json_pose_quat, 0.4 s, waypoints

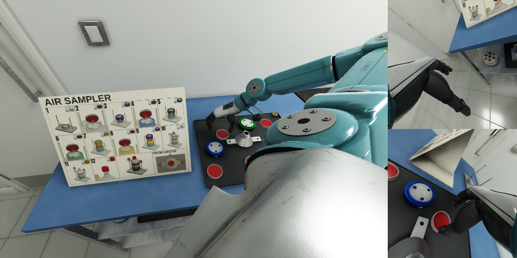R 302 -494 894, 0 0 -100, 90 43 0, 68, tips 15 6 125, 21 88 125, 4 89 125. L 364 195 893, -6 0 -100, -100 0 6, 96, tips 15 12 123, 21 -106 124, 4 -106 125. Base. Head -53 46. Camera 118 -64 1361, 42 -55 -72, -80 -61 0
{"right": {"position": [0.302, -0.494, 0.894], "rotation": [0.002, 0.535, 0.845, 0.001], "gripper": 0.068, "thumb": [0.015, 0.006, 0.125], "index": [0.021, 0.088, 0.125], "middle": [0.004, 0.089, 0.125]}, "left": {"position": [0.364, 0.195, 0.893], "rotation": [0.021, 0.707, -0.707, -0.022], "gripper": 0.096, "thumb": [0.015, 0.012, 0.123], "index": [0.021, -0.106, 0.124], "middle": [0.004, -0.106, 0.125]}, "base": [0.000, 0.000, 0.000], "head": [-0.919, 0.801]}

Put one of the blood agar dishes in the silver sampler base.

{"right": {"position": [0.292, -0.497, 0.886], "rotation": [-0.001, 0.534, 0.846, 0.001]}, "left": {"position": [0.365, 0.195, 0.893], "rotation": [0.017, 0.707, -0.707, -0.020]}}
